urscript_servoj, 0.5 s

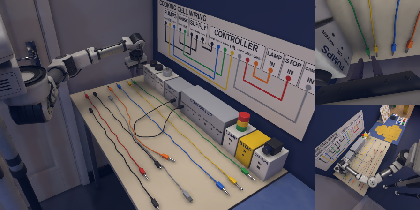R joints -67 83 80 72 -60 -94 -93, 788 402 76, 8 34 -94, -100 0 -8, 24. Torso joints 580. Base. Camera 237 -749 715, 43 71 -56, 86 -52 0
servoj([-1.1705, 1.4501, 1.3911, 1.2645, -1.0444, -1.6437, -1.6231])
rq_move(200)
set_torso([0.580])
set_base([0.000, 0.000, 0.0000])

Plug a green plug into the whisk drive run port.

servoj([-1.1641, 1.3994, 1.4404, 1.2067, -1.0114, -1.5634, -1.6180])
